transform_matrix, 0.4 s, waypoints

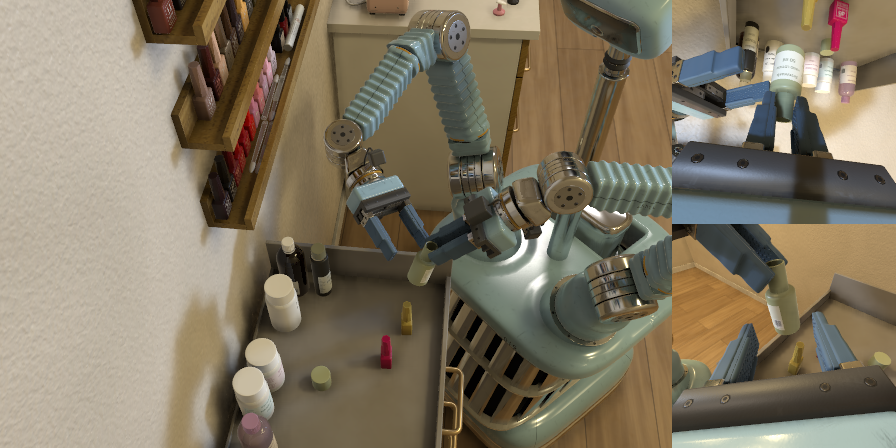R 427 -16 165, 14 96 -25, 97 -8 24, 60. L 412 45 204, 70 -42 -58, 54 84 4, 21. Camera 891 519 1101, -33 -54 -78, -80 59 -7
right matrix: -0.212 0.967 0.141 0.427 0.279 -0.078 0.957 -0.016 0.937 0.242 -0.253 0.165; gripper: 0.060
left matrix: -0.473 0.537 0.698 0.412 0.337 0.843 -0.420 0.045 -0.814 0.037 -0.580 0.204; gripper: 0.021

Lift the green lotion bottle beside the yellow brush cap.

right matrix: -0.216 0.967 0.133 0.430 0.273 -0.071 0.959 0.009 0.937 0.243 -0.249 0.158
left matrix: -0.472 0.537 0.699 0.412 0.337 0.843 -0.420 0.045 -0.815 0.037 -0.579 0.204; gripper: 0.000
